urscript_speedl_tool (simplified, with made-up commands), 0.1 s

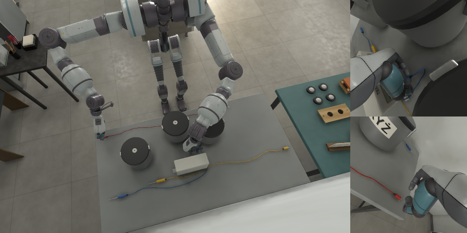R -568 1237 472, -32 94 -11, 22 -4 -98, 11, tips 24 36 133, 26 81 136, 8 55 93. L 79 1265 351, 49 85 -17, 86 -45 22, 1, tips 23 -41 133, 27 -68 136, 9 -56 78. Base. Camera 1305, -4 90 43, 100 5 0

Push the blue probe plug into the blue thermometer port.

right: speedl(in_tool([0.000, 0.000, 0.000, 0.00, 0.00, 0.00]), a=5)
right: rq_move(231)
right: set_thumb([0.000, 0.000, 0.000])
right: set_index([0.000, 0.000, 0.000])
right: set_middle([0.000, 0.000, 0.000])
left: speedl(in_tool([-0.030, -0.010, 0.024, -0.02, 0.03, -0.06]), a=5)
left: rq_move(255)
left: set_thumb([0.000, 0.000, 0.000])
left: set_index([0.000, 0.000, 0.000])
left: set_middle([0.000, 0.000, 0.000])
set_base([0.000, 0.000, 0.00])
